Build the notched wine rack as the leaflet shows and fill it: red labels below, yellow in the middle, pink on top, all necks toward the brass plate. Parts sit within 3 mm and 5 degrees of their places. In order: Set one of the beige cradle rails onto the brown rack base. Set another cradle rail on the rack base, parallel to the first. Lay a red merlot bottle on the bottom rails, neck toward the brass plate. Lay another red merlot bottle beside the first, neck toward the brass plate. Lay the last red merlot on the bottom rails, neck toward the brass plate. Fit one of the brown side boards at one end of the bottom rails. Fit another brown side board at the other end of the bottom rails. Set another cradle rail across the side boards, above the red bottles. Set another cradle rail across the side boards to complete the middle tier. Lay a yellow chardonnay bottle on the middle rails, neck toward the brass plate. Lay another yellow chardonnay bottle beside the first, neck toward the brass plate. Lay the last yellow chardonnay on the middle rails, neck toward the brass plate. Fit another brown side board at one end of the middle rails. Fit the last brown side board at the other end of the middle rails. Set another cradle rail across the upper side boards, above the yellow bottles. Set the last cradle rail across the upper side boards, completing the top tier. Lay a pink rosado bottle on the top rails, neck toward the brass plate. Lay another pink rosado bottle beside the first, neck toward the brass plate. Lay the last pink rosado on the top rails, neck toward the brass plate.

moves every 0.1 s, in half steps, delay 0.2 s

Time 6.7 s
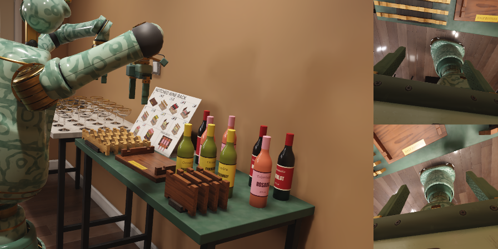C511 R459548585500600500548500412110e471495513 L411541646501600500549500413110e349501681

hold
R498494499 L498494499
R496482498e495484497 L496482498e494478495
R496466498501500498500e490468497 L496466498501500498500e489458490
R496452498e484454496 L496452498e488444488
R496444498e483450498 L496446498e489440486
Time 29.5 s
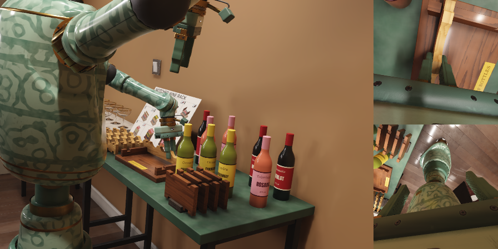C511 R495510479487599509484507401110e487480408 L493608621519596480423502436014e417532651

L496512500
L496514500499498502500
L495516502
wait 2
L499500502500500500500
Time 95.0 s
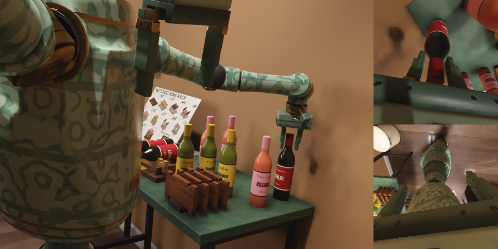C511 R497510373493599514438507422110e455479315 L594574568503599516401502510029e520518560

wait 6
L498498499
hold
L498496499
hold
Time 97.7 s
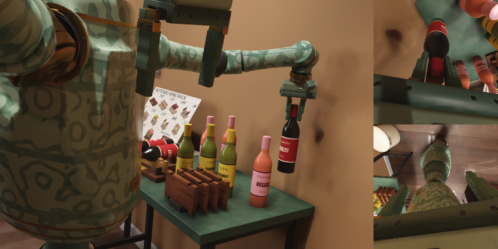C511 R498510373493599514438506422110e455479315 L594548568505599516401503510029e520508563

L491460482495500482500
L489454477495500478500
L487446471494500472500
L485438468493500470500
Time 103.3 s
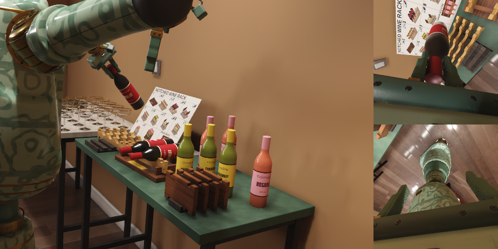C511 R478510470485599505509506401110e489479398 L430536653553566554450575457029e329504615

L543578450520500474500
L541578449520500472500
L535576448523500471500
L528576447522498473500
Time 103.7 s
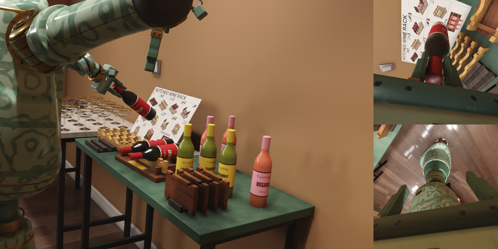C511 R479510470485599505509506401110e489479398 L439553643563546563467589469029e334513616

L521574444522496473500
L515574443523496471500
L508570444525496472500e534590468
L502566445523496476500
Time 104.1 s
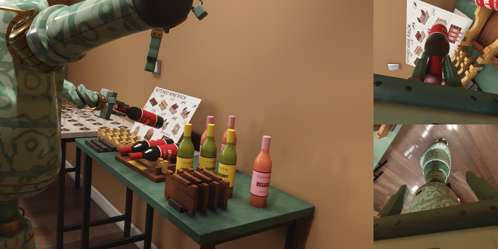C511 R479510470485599505509506401110e489479398 L444570633568522570486598483029e341532613

L500558451521496479500
L499554457518496482500
L498540468516498486500
L498530477512498488500
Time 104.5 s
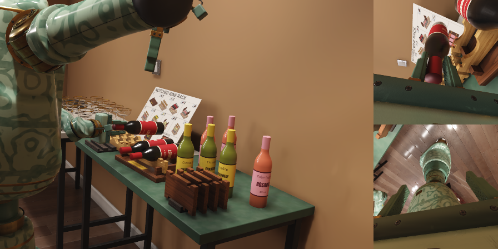C511 R479510470485599505509506401110e489479398 L444584623566502575501600496029e348548605

L500518487
L499510493
L499500497504500496500
hold
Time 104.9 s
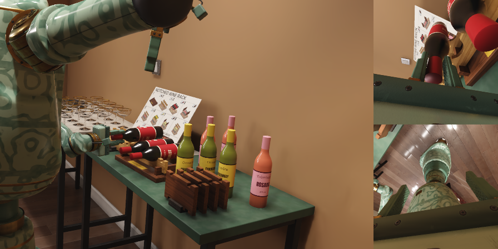C511 R479510470485599505509506401110e489479398 L444589620565497576505600500029e350554600

L500494500
hold
hold
L500496500504502496500
L499498502504504497500
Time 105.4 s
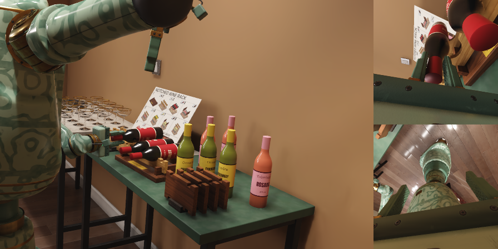C511 R479510470485599505509506401110e489479398 L444590620565497576505600500029e350554600

L500504504504506497500
L500508504504506497500
L499512502504506497500
L500512500
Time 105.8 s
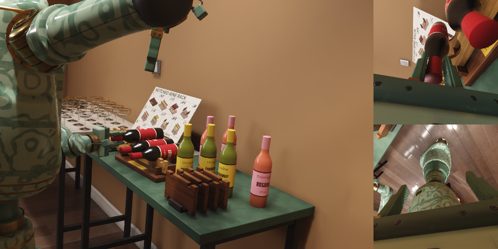C511 R479510470485599505509506401110e489479398 L444591621568497573505600500029e350553601

L500512500
L500512500503500495500
L498510499
L498510499
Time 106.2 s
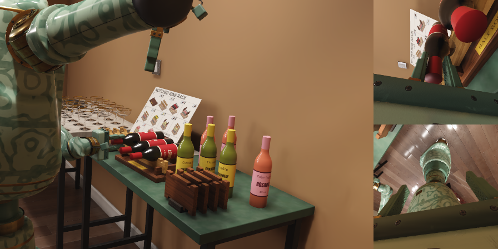C511 R479510470485599505509506401110e489479398 L444595621569497572504600500029e350554600

L499506497
L499502497
hold
hold
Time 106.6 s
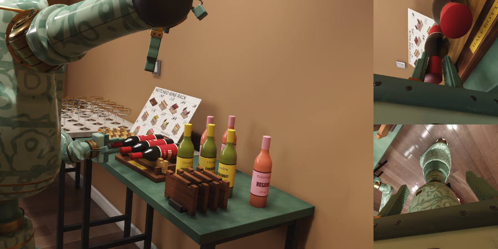C511 R479510470485599505509506401110e489479398 L444597621569497572505600500029e351555599

L500496500
hold
L500498500499500502530
hold
hold
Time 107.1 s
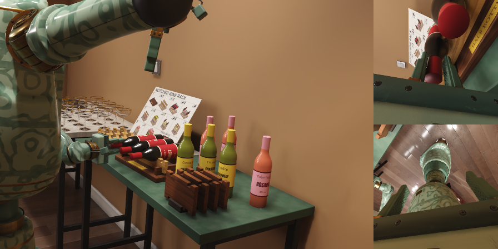C511 R478510470485599505509507401110e489479398 L444597621569497572505600500033e351555599

hold
hold
L493500492
L485500486
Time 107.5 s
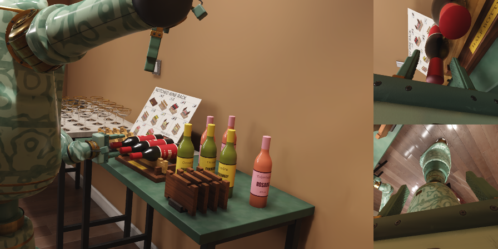C511 R478510470485599505509507401110e489479398 L444597621569497572505600500059e351555599

L475500474e486498502
L464500464
L460500455496502503500
L461494456493502505500
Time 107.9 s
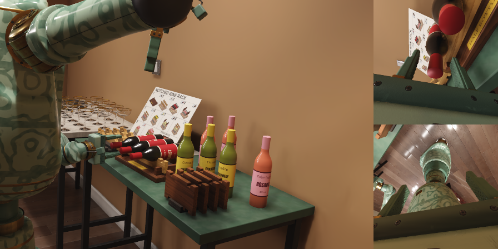C511 R479510470485599505509507401110e489480398 L440598616570497572504600499059e348555599

L475490465488502510500
L488484479482500513500
L503480490477502520500
L509476495473504522500
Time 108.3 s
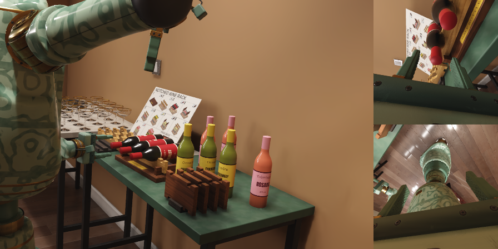C511 R478510470485599505509507401110e489479398 L434596609570508571498600491059e342552600

L513474497472504524500
L513474497471504523500
L513474497471504523500e505458529
L513472495472504524470e510458529
